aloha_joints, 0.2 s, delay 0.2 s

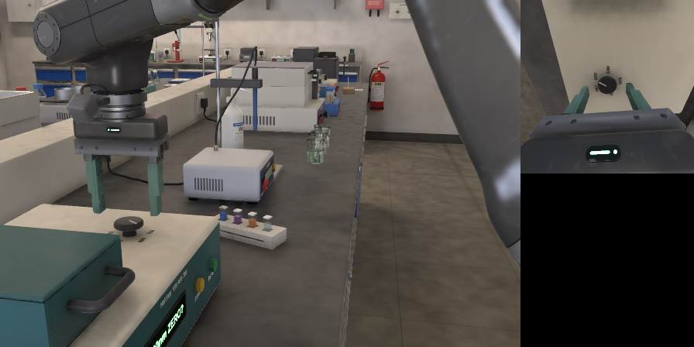R joints -70 44 61 0 75 -114, 330 540 1014, 0 0 -100, -6 100 0, 69. Torso joints 456. Camera -296 226 1250, 94 20 -27, 21 -98 0
[-1.215, 0.770, 1.062, 0.000, 1.310, -1.991, 0.63, 0.456]

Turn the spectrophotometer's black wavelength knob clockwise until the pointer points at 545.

[-1.214, 0.792, 1.097, 0.000, 1.252, -1.992, 0.63, 0.456]
